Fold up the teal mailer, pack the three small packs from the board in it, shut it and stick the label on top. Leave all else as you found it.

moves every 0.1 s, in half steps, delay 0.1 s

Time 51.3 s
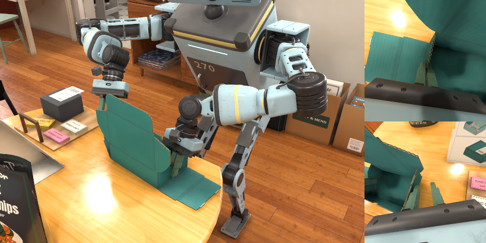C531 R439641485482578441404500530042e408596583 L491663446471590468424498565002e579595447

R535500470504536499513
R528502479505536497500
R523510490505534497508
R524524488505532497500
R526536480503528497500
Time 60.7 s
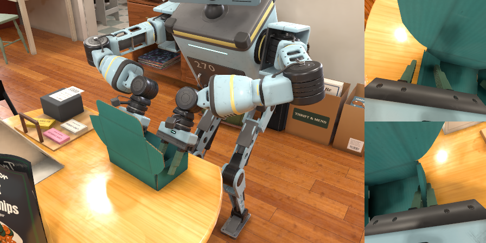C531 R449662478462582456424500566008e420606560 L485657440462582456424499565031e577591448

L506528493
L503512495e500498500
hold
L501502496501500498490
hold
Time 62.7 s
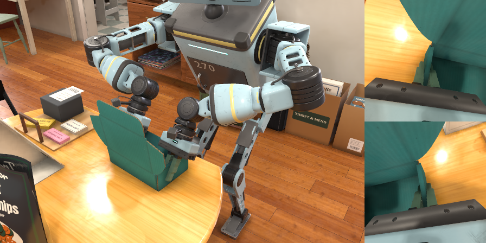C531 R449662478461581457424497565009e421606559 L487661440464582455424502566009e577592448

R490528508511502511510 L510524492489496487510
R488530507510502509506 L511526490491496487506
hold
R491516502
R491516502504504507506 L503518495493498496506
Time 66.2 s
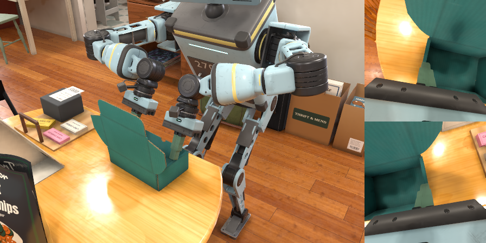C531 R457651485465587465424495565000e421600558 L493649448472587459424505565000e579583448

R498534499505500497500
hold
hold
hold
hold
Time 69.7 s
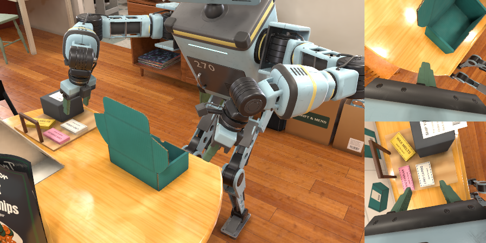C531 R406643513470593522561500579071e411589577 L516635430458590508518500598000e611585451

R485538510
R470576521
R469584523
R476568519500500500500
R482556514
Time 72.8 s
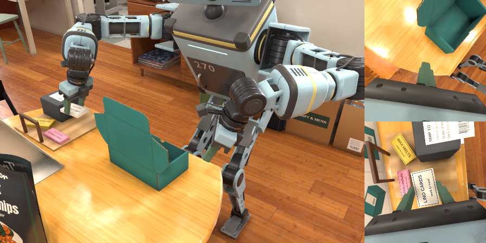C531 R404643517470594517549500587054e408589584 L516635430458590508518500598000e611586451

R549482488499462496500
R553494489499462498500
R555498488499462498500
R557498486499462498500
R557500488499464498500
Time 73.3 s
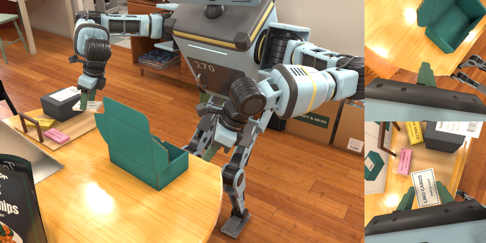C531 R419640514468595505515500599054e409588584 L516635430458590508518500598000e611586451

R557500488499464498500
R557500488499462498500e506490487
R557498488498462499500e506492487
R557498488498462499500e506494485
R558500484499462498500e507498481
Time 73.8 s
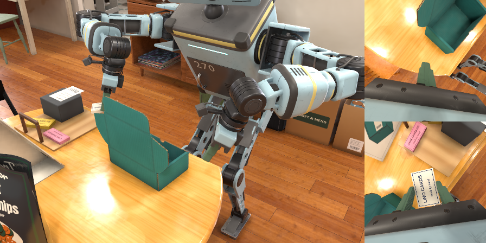C531 R434640511470595493479501598054e410586581 L516635430458590508518500598000e611586451

R562498475499462498500
R567500464498464499500
R571500444498468501500
R571502426497472503500
R570502415499476504500
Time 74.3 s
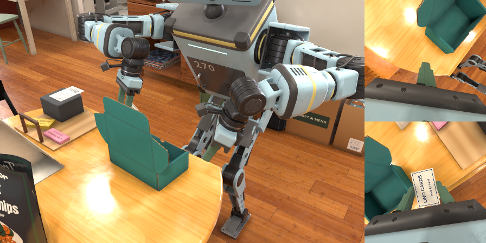C531 R453640498473595482449502586054e416587566 L515635430458590508518500598000e611586451

R569502413499478504500e555496417
R569502413497478503500e560492423
R567502412495476505500
R567502412495476505500
R566504414497478503500
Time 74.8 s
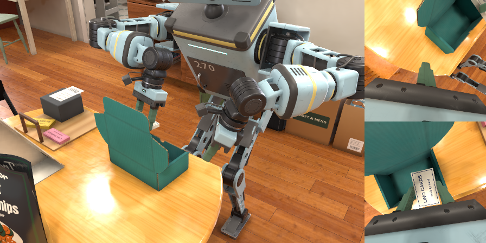C531 R472641475474593475432501573054e433586545 L516635430458591508518500598000e611586451

R555516417497482503500
R537528429497486503500
R518522457498490501500
hold
hold
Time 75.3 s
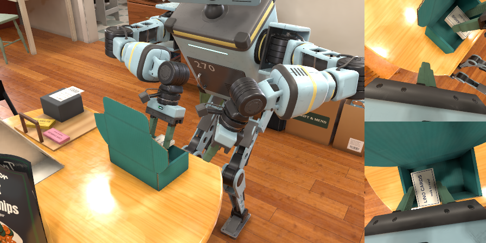C531 R481645460476593471424500565054e445590536 L516635430458590508518500598000e611586451

hold
hold
hold
R496534499
R494570498
R496582499
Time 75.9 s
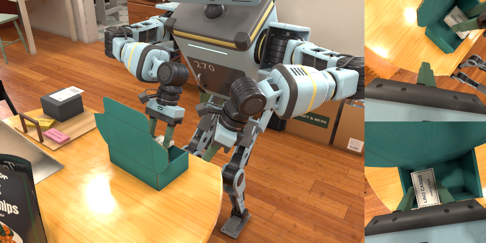C531 R480650461476593472424500565054e445594536 L516635430458590508518500598000e611586451

R498574499
R500560500500502500500
R500544500500502500511
R500522500
hold
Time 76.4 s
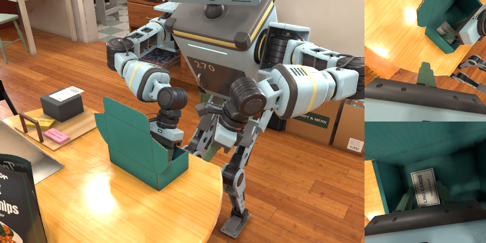C531 R480667460476593472424500565065e446602536 L516635430458590508518500598000e611586451

hold
hold
hold
R503456505e496468501
R503412511
R494396521500502500500
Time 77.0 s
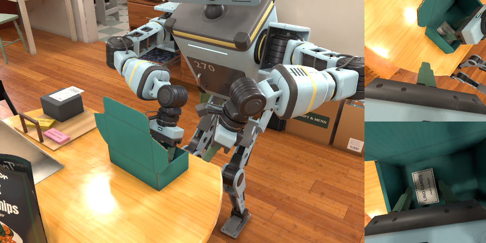C531 R480657461476593471424500565065e444596536 L515635430458590508518500598000e611586451

R483408535501506498500
R463438554501514496500
R446468572503522497500
R435486582503524497500
R434492586503524495500
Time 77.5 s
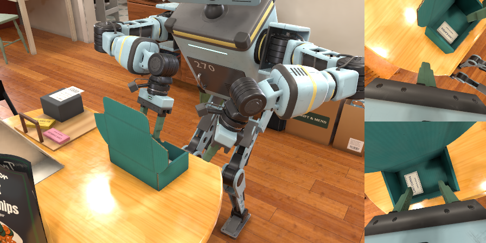C531 R469642477474593475434501575065e431588547 L516635430458590508518500598000e611586451

R434494586503526495500e437490572
R432492585503526495500
R432492585503526495500
R433494581503526495500
R429496564505530497500
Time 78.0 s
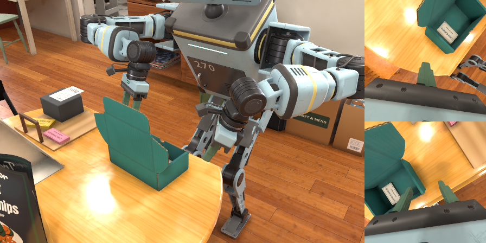C531 R451640500474595483454503589065e415586568 L515635430458590508518500598000e611585451

R429498541505536497500
R431500517504538499500
R436502500502536499500
R440502492502536499500
R441500488502538501500e505492491
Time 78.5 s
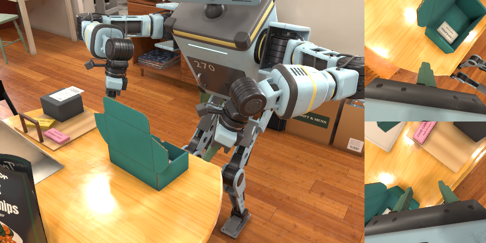C531 R433640504472596495486501599065e412588575 L516635430458590508518500598000e611585451

R442500487502536501500
R442500487501536502500
R441502488503536503500
R441504488503536503500
R442504487501536504500
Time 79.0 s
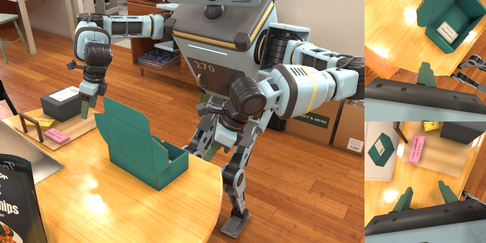C531 R417640500471595508521498598065e414587571 L516635430458590508518500598000e611586451

R442506487500536506500
R441506488500536506500
R441504488502536507500
R441504488502536507500
R447504488500534506500
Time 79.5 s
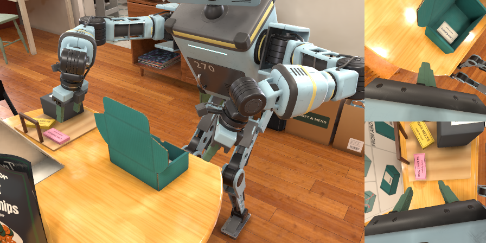C531 R401642497470593520553499585065e417589564 L516635430458590508518500598000e611586451

R469502494501520504500
R490500497
R498500499499500502500
hold
hold
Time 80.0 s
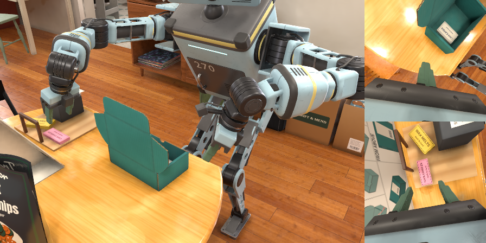C531 R396642496470593523561500579065e419589561 L516635430458590508518500598000e611586451

R487542509
R475582518
R470590521
R475570516
R482558514
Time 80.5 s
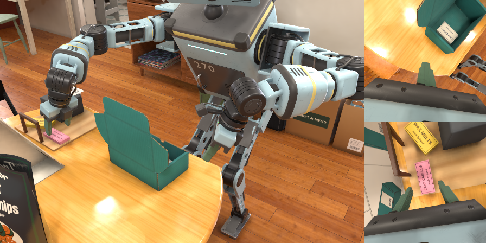C531 R391659500470593523561500580065e417598564 L515635430458590508518500598000e611586451

R484548512
R490528508
R497510503500502500500
hold
R501498498500500500460
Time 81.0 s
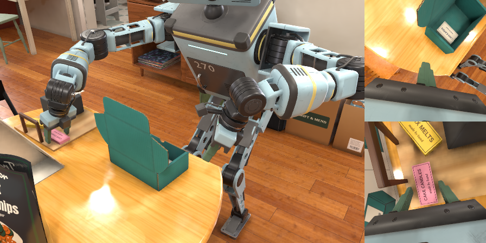C531 R389665502470593523561500579065e417601564 L516635430458590508518500598000e611586451

R500500500500500500460
R500500500500500500460
R500500500500500500460
R500500500500500500490
R500500500500500500490
R500500500500500500490
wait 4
R507462498
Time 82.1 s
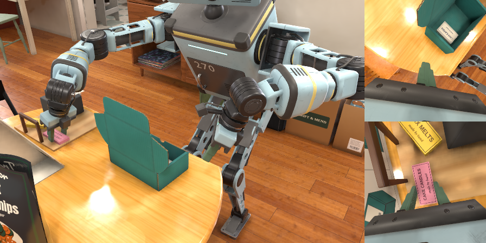C531 R389665501470593523561500579042e417601564 L516635430458590508518500598000e611586451

R511422497500498500500
R518400494499490498500
R524406494499480496500e495448511
R534426497499472496500e493456519
R545450504499466496500e489468526
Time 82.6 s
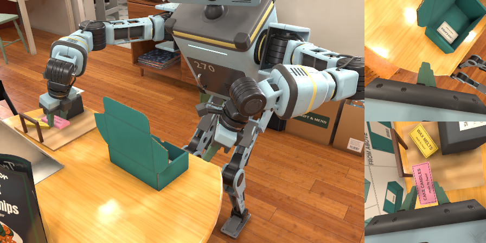C531 R393645500470593519552500585042e415589568 L516635430458590508518500598000e611586451

R556474509499464496500e486484527
R563492511499464498500
R567500512499464498500
R567496512499464498500
R567500512501464498500
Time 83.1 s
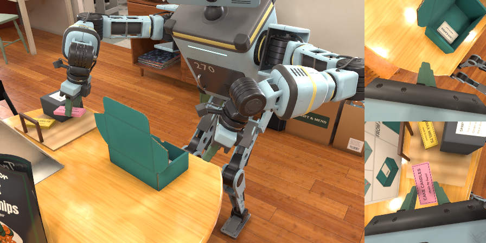C531 R410640503468594507521500598042e412587576 L516635430458590508518500598000e611586451

R567500512501464498500
R567500512499464498500
R569498512499464498500
R569498512499464498500
R569500512499462498500
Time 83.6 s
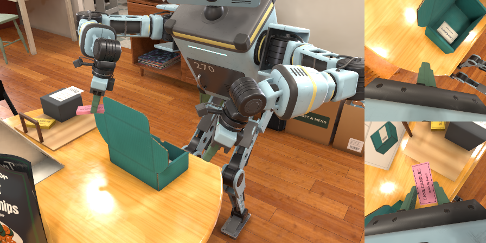C531 R428639506469595495486501599042e410587579 L515635430458590508518500598000e611586451

R569500506499462498500e503490497
R569500496500464500500e506490485
R571500473499464502500
R571504453499466502500
R568502431497468503500
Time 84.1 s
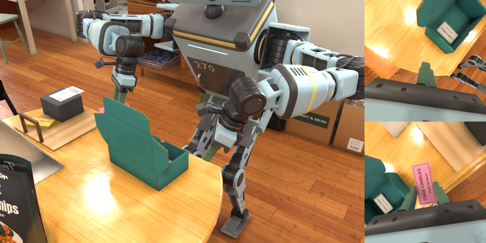C531 R447639504473595484453501588042e414585571 L516635430458590508518500598000e611586451

R567504419497468505500
R566504414497468505500e549496424
R562504413497470505500
R551516418497474505500
R537530431497478503500
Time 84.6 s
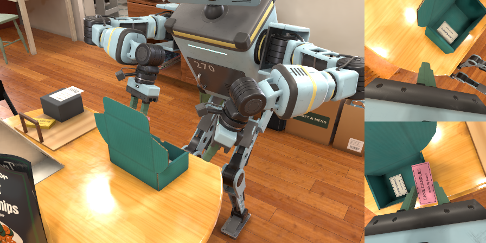C531 R465641482475593475430500571042e427586551 L516635430458590508518500598000e611586451

R517522459497486503500
R504508486498496501500
R498500499
hold
hold
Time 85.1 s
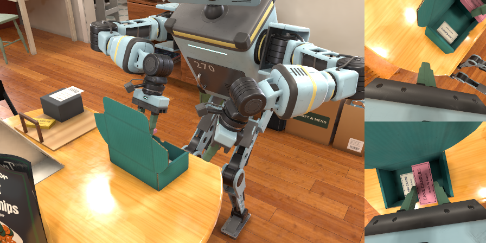C531 R469644475475593471424500565042e430588548 L515635430458590508518500598000e611586451

hold
R492534492
R484568483
R487584486
R495578495e503536497
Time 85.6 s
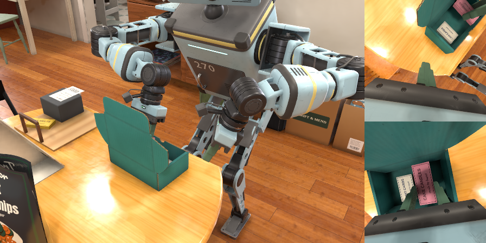C531 R467656473476593472424500565042e431595547 L515635430458590508518500598000e611586451

R500566500
R500546500500500500512
R500526500500500500500
hold
hold
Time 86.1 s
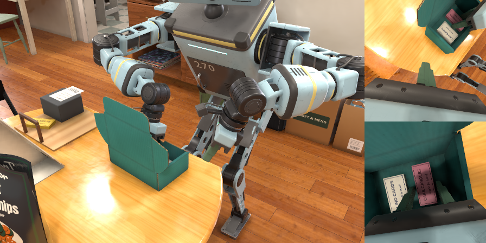C531 R467667472476593472424500565054e431600546 L516635430458590508518500598000e611586451

hold
hold
R501456504
R501412511500498500500
R497396520502494501500
R487408532505488503503
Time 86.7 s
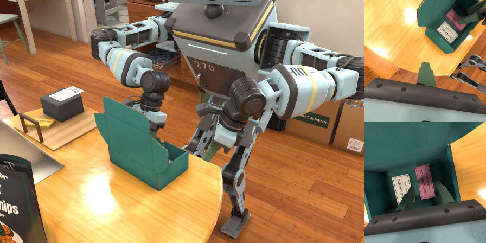C531 R467652475476593471423500564054e429592549 L516635430458590508518500598000e611586451

R472436544509478505500e468452541
R460468556513472506505e462470550
R453484560513468506500e457482559
R453490560513466506500e459490561
R453490560513466507500
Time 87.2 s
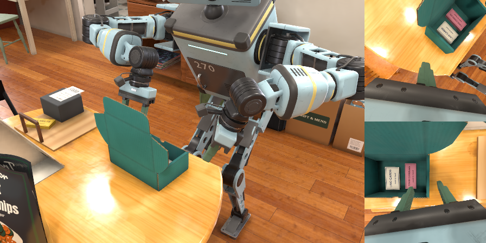C531 R456642489478594475409490541059e419585563 L515635430458590508518500598000e611586451

R455494560514468508503
R452492557514468508500
R451492553513466506500
R447494544513466506500
R443496535513466506500
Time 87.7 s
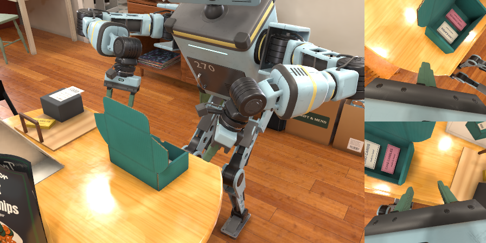C531 R442640504479596480402481508062e411584579 L515635430458590508518500598000e611586451

R437498527513466506500e485498548
R434498522512466503500e488498544
R435498518512466503500e490500539
R433498517512466503500e494502531 Le502500501
R433498517511466505500e495502528
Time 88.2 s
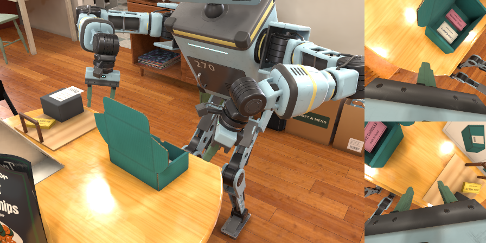C531 R425639510482597485406478474062e407584591 L515635430458590508518500598000e611585451

R433500517513466506500e495502528
R433496517511466505500
R435500518512466503500
R433500517512466503500
R433498517512464503500
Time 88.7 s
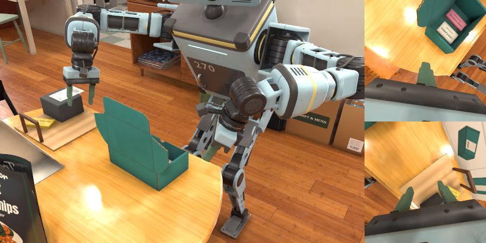C531 R407639514483598490420480443062e406585597 L516635430458590508518500598000e611586451

R433500517510464501500
R433500517510466501500
R435500518510466501500
R435500518510464501500
R433502517510464501500e501496496
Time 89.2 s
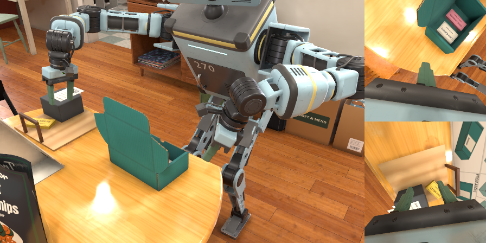C531 R389639519486599495443488419062e406586599 L516635430458590508518500598000e611586451

R433502517510466503500
R433500517510466503500
R433502517510464501500
R433502517510464501500
R440502517510468501500
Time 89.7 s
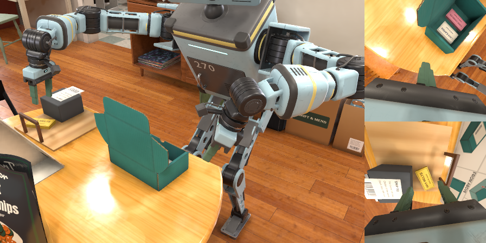C531 R370640524487599500473497404062e406586596 L516635430458590508518500598000e611585451

R462500511506480502500
hold
hold
hold
hold
R494544500502500501500
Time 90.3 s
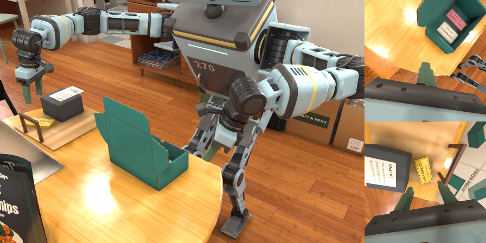C531 R365640525486599502481499402062e406587594 L516635430458590508518500598000e611585451

R489588501502500501497
R489596503
R489576501
R492562500
R494552500
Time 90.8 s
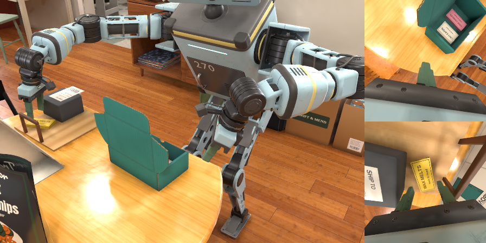C531 R363659525486599503482500402059e406596592 L515635430458590508518500598000e611585451

R496530501
R498510499
hold
R500498500500500500460
R500500500500500500460
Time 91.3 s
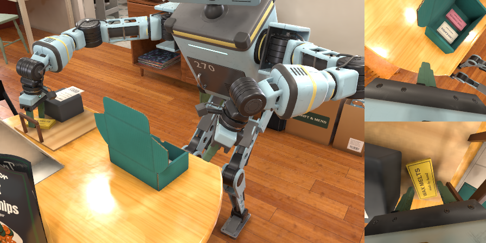C531 R362665525486599503482500402056e406598591 L516635430458590508518500598000e611585451

R500500500500500500460
R500500500500500500490
R500500500500500500490
R500500500500500500490
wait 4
R494464500
R490426499e502460501
R495404497498502499500e501450496
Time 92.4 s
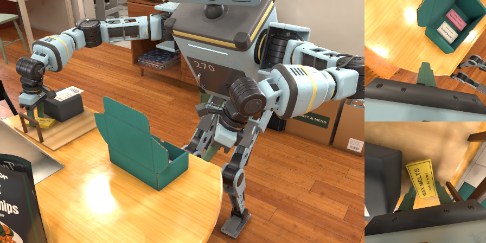C531 R361659525486599502482500402049e406594591 L515635430458590508518500598000e611586451

R508404494500506500500e503458497
R539426486501512498500
R572454480501514498500
R592478479501512498500
R599492479501512498500
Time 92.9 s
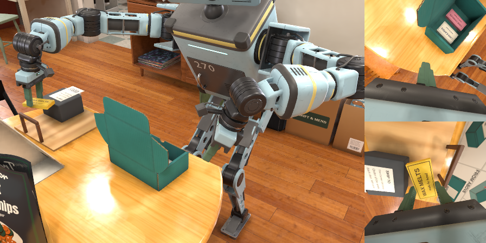C531 R371640522486599503473500404049e407586593 L516635430458590508518500598000e611586451

R601498477501512498500
R603500478501512498500
R603500478501512498500
R603500478501512498500e506488479
R603500478501512498500e508488471
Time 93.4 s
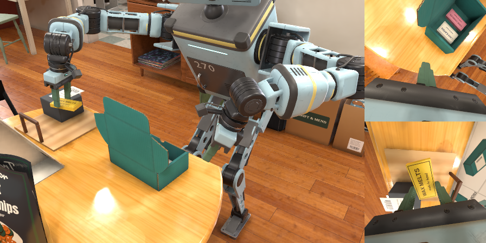C531 R399640516487599505462500407049e407584591 L516635430458590508518500598000e611585451

R601500477501512498500e509490467
R601500479501512498500e511494459
R601496477501510498500e514492454
R601500477501510498500e518492449
R600500475500512500500e520492447
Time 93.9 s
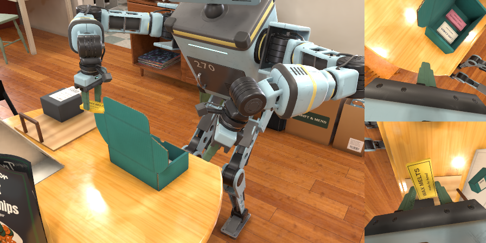C531 R427640511488599507453500412049e411582580 L516636430458591508518500598000e611586451

R597498464500512500500e527492437
R590502451501510498500e537492425
R579502436501510498500e544498419
R571502428500510500500e551502418
R568502423500510500500e559504416
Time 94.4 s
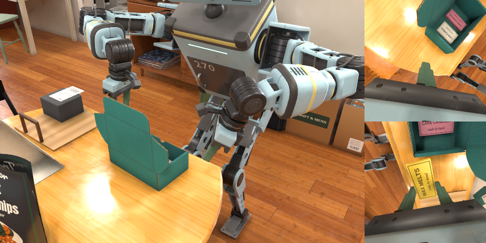C531 R451640498489599508444500417049e422581559 L516636430458591508518500598000e611586451

R568502423498508499500e565504420
R568504423498508499500e570506425
R564504422498508499500
R553518427500508500500
R537530437499506502500
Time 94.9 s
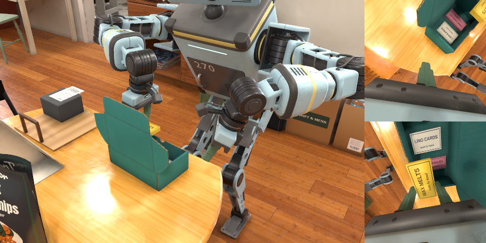C531 R469641477490599509437500422049e441583539 L516635430458590508518500598000e611586451

R518522463
R504508486
R496500499498500499500
hold
hold
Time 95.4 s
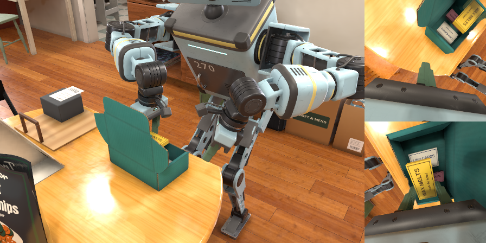C531 R473645471489599509435499424049e446585536 L515635430458590508518500598000e611586451

hold
R496530499
R494562498
R494572498
R498562499
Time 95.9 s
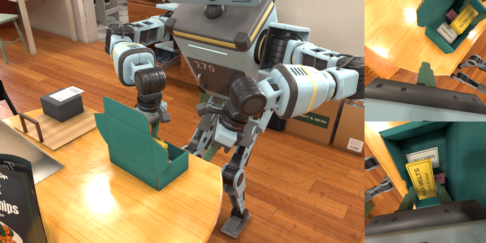C531 R472653470489599509435500424049e446591535 L515635430458590508518500598000e611586451

R500550500
R500536500500500500511
R498518499
R500508500
hold
